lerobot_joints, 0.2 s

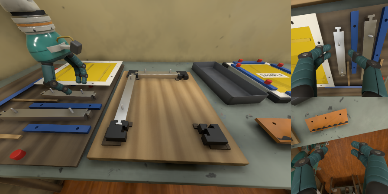R joints 98 109 -95 119 -77 78 -62, 333 -432 200, 0 0 -100, 1 -100 0, 59, tips 0 -39 146, 12 38 147, -12 38 147. L joints 49 70 -47 114 75 -87 51, 405 300 66, 4 0 -100, -100 -1 -4, 42, tips 0 30 145, 12 -29 146, -12 -29 147. Torso joints 483. Base. Head 12 41. Camera 191 17 247, 74 15 -66, 20 -98 0
{"right_j1.pos": 98.3, "right_j2.pos": 108.6, "right_j3.pos": -95.1, "right_j4.pos": 119.2, "right_j5.pos": -76.9, "right_j6.pos": 78.1, "right_j7.pos": -62.3, "right_grip.pos": 47, "right_thumb_x.pos": 0.0, "right_thumb_y.pos": -38.9, "right_thumb_z.pos": 145.5, "right_index_x.pos": 11.5, "right_index_y.pos": 37.6, "right_index_z.pos": 146.5, "right_middle_x.pos": -11.5, "right_middle_y.pos": 37.6, "right_middle_z.pos": 146.5, "left_j1.pos": 49.1, "left_j2.pos": 70.5, "left_j3.pos": -46.7, "left_j4.pos": 113.8, "left_j5.pos": 75.1, "left_j6.pos": -86.9, "left_j7.pos": 51.1, "left_grip.pos": 33, "left_thumb_x.pos": 0.0, "left_thumb_y.pos": 30.1, "left_thumb_z.pos": 145.3, "left_index_x.pos": 11.5, "left_index_y.pos": -28.8, "left_index_z.pos": 146.4, "left_middle_x.pos": -11.5, "left_middle_y.pos": -29.2, "left_middle_z.pos": 146.7, "t1.pos": 483.4, "forward.pos": 0.0, "left.pos": 0.0, "turn_left.pos": 0.0, "pan.pos": 11.5, "tilt.pos": 41.4}

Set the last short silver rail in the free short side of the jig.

{"right_j1.pos": 98.3, "right_j2.pos": 108.5, "right_j3.pos": -95.1, "right_j4.pos": 119.2, "right_j5.pos": -76.9, "right_j6.pos": 78.1, "right_j7.pos": -62.3, "right_grip.pos": 48, "right_thumb_x.pos": 0.0, "right_thumb_y.pos": -39.5, "right_thumb_z.pos": 145.5, "right_index_x.pos": 11.5, "right_index_y.pos": 38.4, "right_index_z.pos": 146.6, "right_middle_x.pos": -11.5, "right_middle_y.pos": 38.4, "right_middle_z.pos": 146.6, "left_j1.pos": 47.6, "left_j2.pos": 71.7, "left_j3.pos": -45.8, "left_j4.pos": 112.9, "left_j5.pos": 75.0, "left_j6.pos": -86.3, "left_j7.pos": 55.9, "left_grip.pos": 34, "left_thumb_x.pos": 0.0, "left_thumb_y.pos": 29.4, "left_thumb_z.pos": 145.6, "left_index_x.pos": 11.5, "left_index_y.pos": -28.4, "left_index_z.pos": 146.3, "left_middle_x.pos": -11.5, "left_middle_y.pos": -29.4, "left_middle_z.pos": 146.7, "t1.pos": 483.4, "forward.pos": 0.0, "left.pos": 0.0, "turn_left.pos": 0.0, "pan.pos": 11.5, "tilt.pos": 41.3}
